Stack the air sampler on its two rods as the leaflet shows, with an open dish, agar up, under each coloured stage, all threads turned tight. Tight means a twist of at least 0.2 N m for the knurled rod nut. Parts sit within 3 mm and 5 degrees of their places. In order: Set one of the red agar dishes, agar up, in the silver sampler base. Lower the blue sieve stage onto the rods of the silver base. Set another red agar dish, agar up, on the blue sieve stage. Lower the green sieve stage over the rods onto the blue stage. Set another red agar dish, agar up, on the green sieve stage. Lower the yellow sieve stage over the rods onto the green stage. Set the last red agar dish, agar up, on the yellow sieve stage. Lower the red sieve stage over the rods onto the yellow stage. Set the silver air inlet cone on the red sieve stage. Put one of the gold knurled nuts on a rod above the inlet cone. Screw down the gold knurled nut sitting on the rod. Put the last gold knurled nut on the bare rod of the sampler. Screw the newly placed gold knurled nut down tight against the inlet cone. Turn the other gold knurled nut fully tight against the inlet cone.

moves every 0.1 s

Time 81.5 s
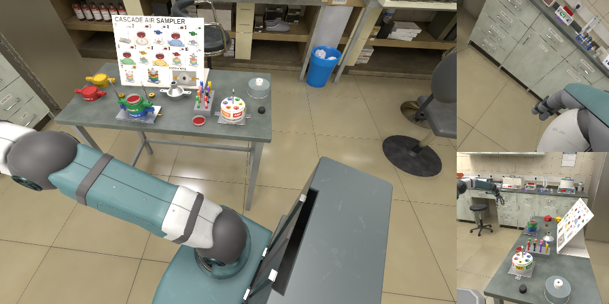C552 R312634321500600500403500522096t515490624i521602625m504604625e427573299 E440552

R484503464500495500500
R489503475500496500500
R494501487
hold
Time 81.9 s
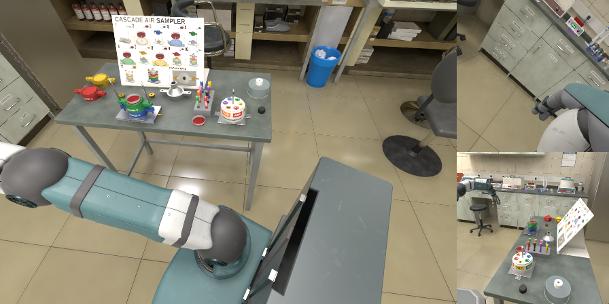C552 R307635310500600500401500516096t515490624i521602625m504604625e423577295 E440552

hold
hold
B502500497
B506500489
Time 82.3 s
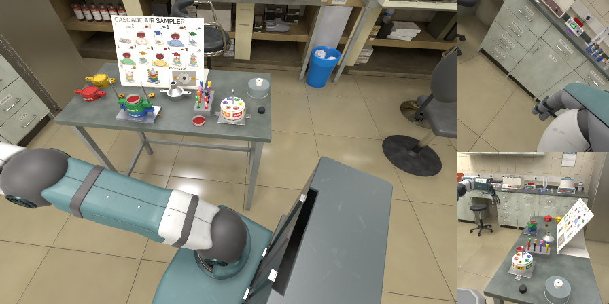C552 R307635310500600500401500516096t515490624i521602625m504604625e423577294 E440552

B513500477
R500501502 B521499463
B528499451
R500500502 B534498442
